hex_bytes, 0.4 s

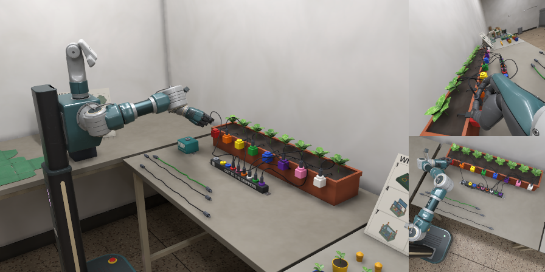R 16 663 1981, 77 54 34, 44 -7 -90, 2, tips 18 34 106, 19 58 107, 7 45 63, -10 44 56, -22 42 51. Base. Camera 836, -1 35 94, 100 4 0

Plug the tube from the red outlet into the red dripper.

7AC71F94C7B785F81DFFF80B8827A481A797797800800800800800800800800800800800800
